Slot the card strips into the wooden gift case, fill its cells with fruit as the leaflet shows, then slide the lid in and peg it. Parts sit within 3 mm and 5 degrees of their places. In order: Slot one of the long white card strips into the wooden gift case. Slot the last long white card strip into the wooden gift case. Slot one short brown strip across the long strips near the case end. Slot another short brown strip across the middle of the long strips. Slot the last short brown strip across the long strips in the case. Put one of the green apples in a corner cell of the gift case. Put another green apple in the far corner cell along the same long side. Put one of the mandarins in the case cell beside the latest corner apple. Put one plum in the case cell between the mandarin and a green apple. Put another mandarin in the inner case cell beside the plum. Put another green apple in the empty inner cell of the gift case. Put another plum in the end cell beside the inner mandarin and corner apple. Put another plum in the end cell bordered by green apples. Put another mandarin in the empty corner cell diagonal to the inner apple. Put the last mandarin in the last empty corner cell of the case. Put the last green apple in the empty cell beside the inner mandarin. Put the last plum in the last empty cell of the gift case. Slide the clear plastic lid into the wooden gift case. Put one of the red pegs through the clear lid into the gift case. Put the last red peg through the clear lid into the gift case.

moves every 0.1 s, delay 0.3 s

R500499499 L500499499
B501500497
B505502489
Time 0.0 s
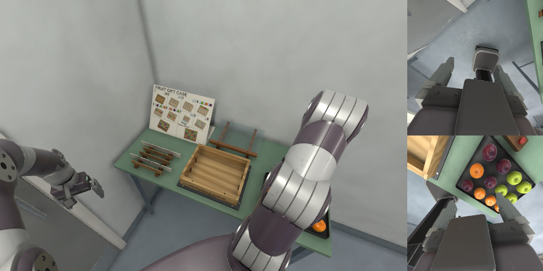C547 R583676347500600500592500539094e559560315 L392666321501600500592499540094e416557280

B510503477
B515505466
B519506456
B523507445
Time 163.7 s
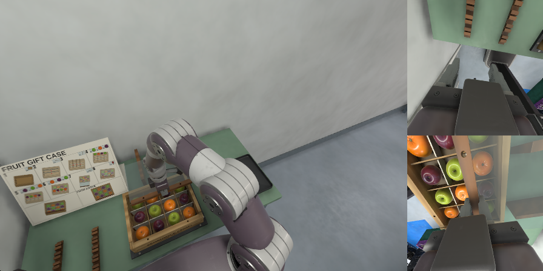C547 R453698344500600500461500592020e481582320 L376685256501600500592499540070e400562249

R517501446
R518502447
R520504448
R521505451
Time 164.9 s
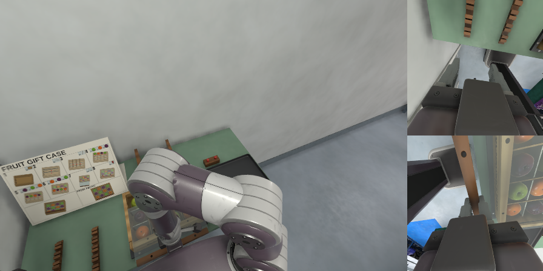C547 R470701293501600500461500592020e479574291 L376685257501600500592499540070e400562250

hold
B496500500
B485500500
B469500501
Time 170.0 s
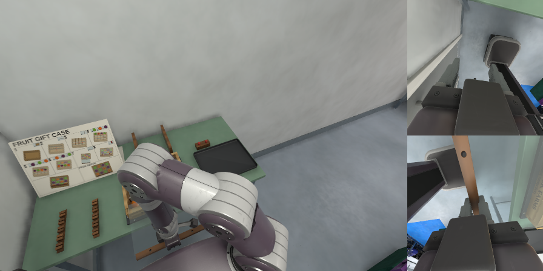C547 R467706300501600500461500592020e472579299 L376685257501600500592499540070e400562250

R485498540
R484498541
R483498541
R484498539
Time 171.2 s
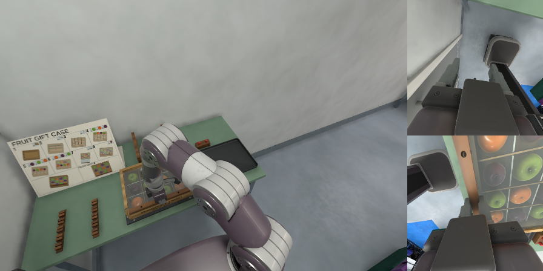C547 R450705340501600500461500592020e476586319 L376684256501600500592499540070e400561249

hold
R501499501500500501512
R501499500
hold
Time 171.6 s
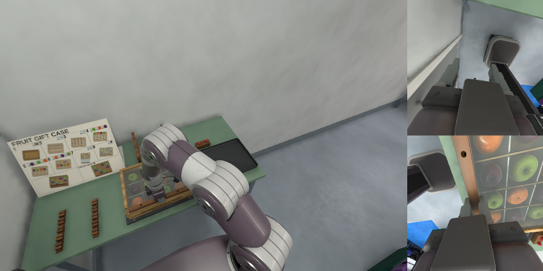C547 R449705342501600500461500592020e476586320 L376684257501600500592499540070e400561250

hold
R501497499
R502486500
R503474501500501500500
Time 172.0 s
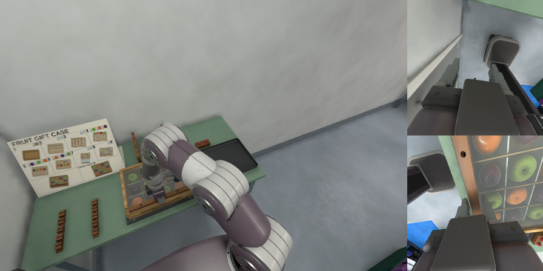C547 R449705342500600500461500592032e476586320 L376684257501600500592499540070e399561250

R507472508500507500500
R512478514500514500500
R515488520500518500500
R516496522500520499500
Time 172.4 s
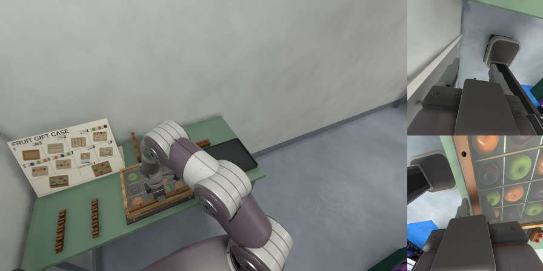C547 R449700343500600500462500592032e478582319 L376684257501600500592499540070e400561250

R516500522500520499500
R515500522500520500500
R516500521500520500500
R516500521500519500500
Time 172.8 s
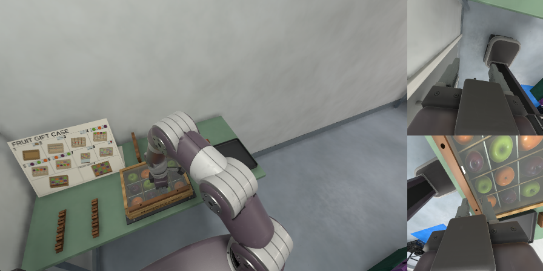C547 R454694350500600500484500599032e483578322 L375684257501600500592499540070e399561250

R516499522500519500500
R516500522501520500500
R516500522501520500500
R516500521500519500500
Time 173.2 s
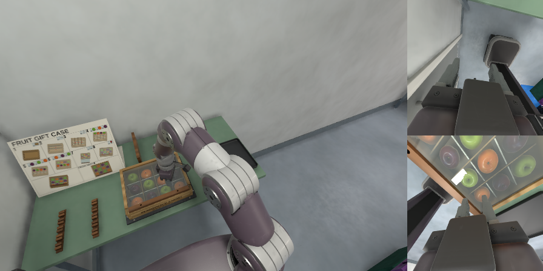C547 R460694359500600500513500599032e487580327 L375684257501600500592499540070e399561250

R516500522500520500500
R516500522500520500500
R516499522501519500500
R516500522501519500500
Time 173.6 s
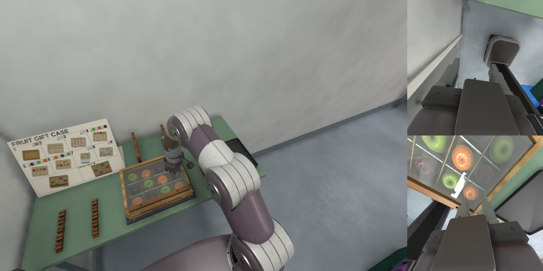C547 R466694369500600500540500592032e491582332 L375684256501600500592499540070e399561249

R516500521500520500500
R515500521500520500500
R516500522501520500500
R516502522501519500500
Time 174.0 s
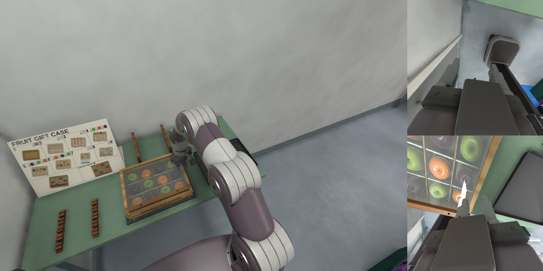C547 R473695378500600500564500577032e496585337 L375684256501600500592499540070e399561249

R515508521500519500500
R514516519500517500500
R509523513501511500500
R505525506501505500500
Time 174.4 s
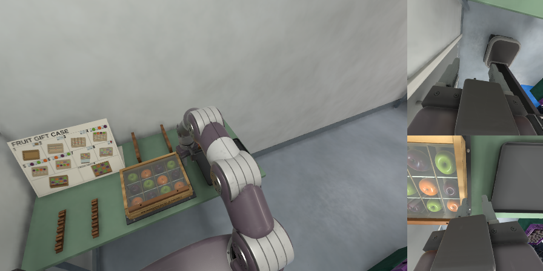C547 R479695387500600500584500555032e500589341 L375684256501600500592499540070e399561249

R502517500
R501506499
hold
hold
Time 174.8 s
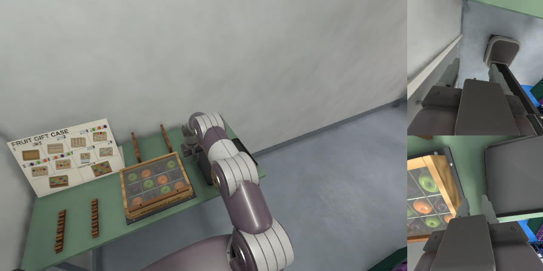C547 R483704393500600500592500539032e502599345 L375684256501600500592499540070e399561249

hold
B507495500
B518488500
B531479501
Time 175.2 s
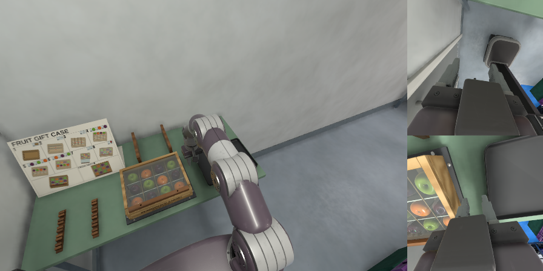C547 R483706393500600500592500539032e502600346 L375684256501600500592499540070e399561249

B541473501
B548468501
B550467500
B548467500
